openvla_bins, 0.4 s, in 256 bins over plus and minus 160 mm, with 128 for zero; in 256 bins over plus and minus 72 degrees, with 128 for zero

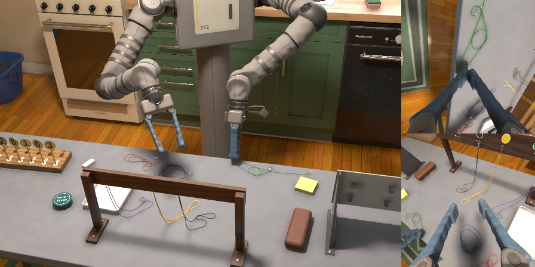R -94 41 1569, 33 94 -12, -91 28 -30, 50. L 117 76 1746, -7 98 17, -24 15 -96, 0. Camera 1965, -5 -80 -60

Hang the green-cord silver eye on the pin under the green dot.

128 128 128 128 128 128 103 133 131 126 128 134 132 0
